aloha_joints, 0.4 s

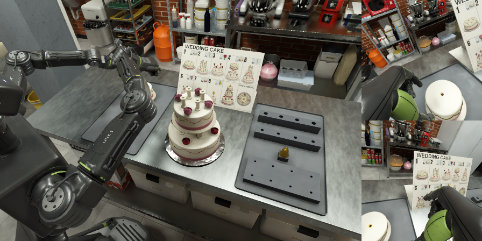R joints 106 -6 -95 59 66 -71 96, 630 129 234, 18 31 -93, 94 -32 8, 72, tips 16 -12 123, 16 106 124, 6 43 74, -10 40 66, -22 39 59. L joints 115 54 -123 88 79 -37 67, 628 299 147, 17 -32 -93, -96 -28 -7, 39, tips 15 -10 124, 15 -84 126, 6 -44 75, -10 -40 66, -22 -39 60. Torso joints 444. Base. Camera 64 -622 826, 50 50 -70, 66 -75 -7
[2.000, 0.935, -2.154, 1.542, 1.370, -0.647, 1.174, 0.41, 0.015, -0.010, 0.124, 0.015, -0.084, 0.126, 0.006, -0.044, 0.075, -0.010, -0.040, 0.066, -0.022, -0.039, 0.060, 1.844, -0.096, -1.657, 1.027, 1.144, -1.233, 1.669, 0.75, 0.016, -0.012, 0.123, 0.016, 0.106, 0.124, 0.006, 0.043, 0.074, -0.010, 0.040, 0.066, -0.022, 0.039, 0.059, 0.444, 0.000, 0.000, 0.000]

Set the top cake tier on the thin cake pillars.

[2.002, 0.933, -2.154, 1.545, 1.366, -0.650, 1.181, 0.41, 0.015, -0.010, 0.124, 0.015, -0.084, 0.126, 0.006, -0.044, 0.074, -0.010, -0.040, 0.066, -0.021, -0.039, 0.059, 1.845, -0.090, -1.657, 1.035, 1.143, -1.233, 1.670, 0.75, 0.016, -0.012, 0.123, 0.016, 0.106, 0.124, 0.006, 0.043, 0.074, -0.010, 0.040, 0.066, -0.021, 0.039, 0.059, 0.444, -0.011, 0.071, -0.064]
